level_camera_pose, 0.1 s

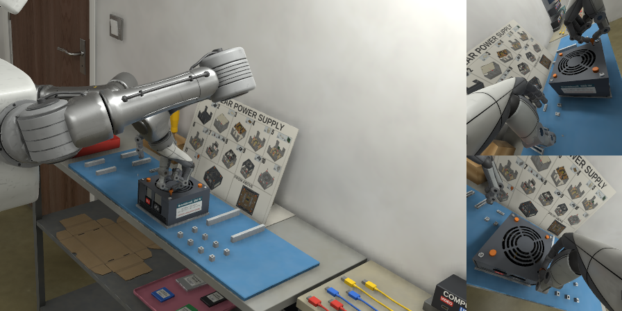R -99 804 1549, -12 99 -12, 86 16 48, 0, tips 18 40 122, 19 62 124, 7 48 69, -11 46 62. L -173 816 1781, 0 100 0, -99 0 15, 62, tips 12 -12 134, 25 -90 135, 6 -90 135, -11 -90 131. Base. Camera 922, 4 41 91, 100 -9 0
R475701637488599488586516548000t500500500i500500500m500500500r500500500 L457704695500600500401500515062t500500500i500500500m500500500r500500500 B500500500

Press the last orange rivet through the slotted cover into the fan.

Rt501505498i501496498 L457704695500600500401500515061
